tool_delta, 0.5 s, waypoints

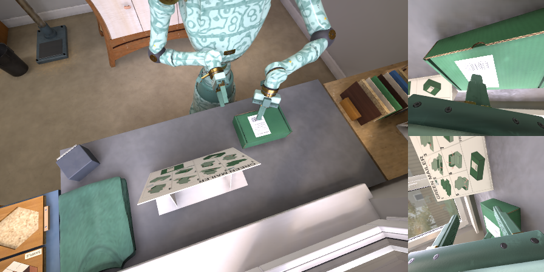R 93 719 452, 25 34 -91, -9 94 33, 70. L 264 768 403, -13 86 -49, 97 0 -25, 0. Base. Camera 872, 0 93 37, 100 0 0

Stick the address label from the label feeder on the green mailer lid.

R500500500500500500500 L517491501500500500501 B500500500
